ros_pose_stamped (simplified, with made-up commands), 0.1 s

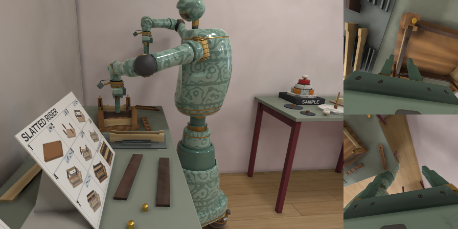R 362 -343 372, 0 -1 -100, -1 -100 1, 110. L 457 214 117, 0 0 -100, 29 -96 0, 36. Base. Camera 181 1414 485, -1 -95 -31, -100 0 4
right_pose: {position: {x: 0.3617, y: -0.3434, z: 0.3716}, orientation: {x: 1.000, y: -0.005, z: -0.002, w: 0.004}}
right_gripper: {position: 0.1100}
left_pose: {position: {x: 0.4566, y: 0.2143, z: 0.1172}, orientation: {x: 0.989, y: 0.145, z: 0.000, w: 0.001}}
left_gripper: {position: 0.0365}
base: {forward: 0.0000, left: 0.0000, turn_left: 0.000}

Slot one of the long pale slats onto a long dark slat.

right_pose: {position: {x: 0.3614, y: -0.3434, z: 0.3717}, orientation: {x: 1.000, y: -0.005, z: -0.002, w: 0.004}}
left_pose: {position: {x: 0.4431, y: 0.2364, z: 0.1452}, orientation: {x: 0.991, y: 0.132, z: 0.000, w: 0.001}}
